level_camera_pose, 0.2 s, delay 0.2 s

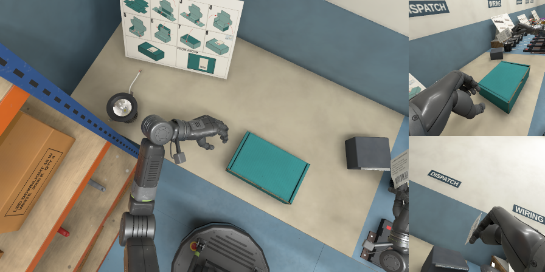R 591 819 39, 10 41 91, 21 -90 39, 0, tips 14 62 114, 22 23 110, 6 48 63, -10 44 55, -22 43 50. L 49 847 172, 40 89 -24, -84 24 -49, 29, tips 15 -25 125, 21 -69 125, 4 -69 125, -12 -70 121, -27 -72 109. Base. Camera 1762, 1 97 22, 100 -1 0
R648705260510541591521410539000t500500500i500500500m500500500r500500500l500500500 L512712293540589476416524451029t500500500i500500500m500500500r500500500l500500500 B500500500

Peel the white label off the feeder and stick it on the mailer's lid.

R647705260510541591521410539001t502494503i498511508m501498500r500500501l501499501 Lm500501500
